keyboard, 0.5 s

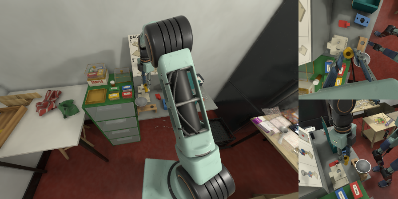R -22 506 581, 0 100 0, 61 0 -79, 39. Camera 731, 0 76 65, 100 0 0

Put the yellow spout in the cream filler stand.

> a20 f12 w41 x7
